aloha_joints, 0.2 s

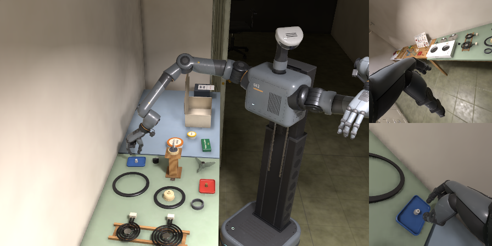R joints 85 72 -121 71 -106 32 -106, 627 -464 67, 0 -1 -100, 80 -60 0, 14, tips 17 25 124, 25 68 125, 6 44 74, -13 40 67. L joints -48 87 97 110 106 -100 12, 339 502 547, 0 0 -100, -100 0 0, 96, tips 17 13 122, 29 -106 123, 6 -107 125, -18 -107 121. Torso joints 750. Camera 1549 922 1250, -58 -62 -52, -73 68 0
[-0.841, 1.519, 1.693, 1.912, 1.852, -1.744, 0.218, 1.00, 0.017, 0.013, 0.122, 0.029, -0.106, 0.123, 0.006, -0.107, 0.125, -0.018, -0.107, 0.121, 1.484, 1.255, -2.111, 1.234, -1.844, 0.557, -1.850, 0.15, 0.017, 0.025, 0.124, 0.025, 0.068, 0.125, 0.006, 0.044, 0.074, -0.013, 0.040, 0.067, 0.750]

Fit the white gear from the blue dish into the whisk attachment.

[-0.841, 1.520, 1.693, 1.912, 1.852, -1.744, 0.218, 1.00, 0.017, 0.013, 0.122, 0.029, -0.106, 0.123, 0.006, -0.107, 0.125, -0.018, -0.107, 0.121, 1.481, 1.253, -2.110, 1.231, -1.844, 0.555, -1.849, 0.15, 0.017, 0.025, 0.124, 0.026, 0.068, 0.125, 0.006, 0.044, 0.074, -0.013, 0.040, 0.066, 0.750]
